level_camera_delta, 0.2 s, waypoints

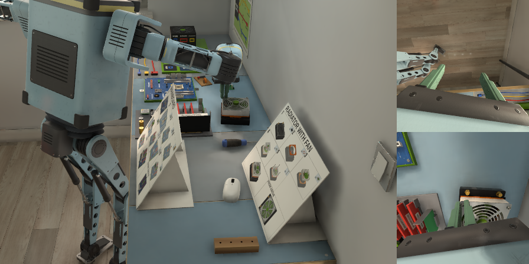R 137 944 1847, -1 100 1, 97 0 23, 8. L -624 758 2077, -1 100 1, 20 -1 98, 82. Base. Camera 1021, 1 53 85, 100 -2 0

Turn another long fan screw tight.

R500500499499453499515 L500500500 B500500500
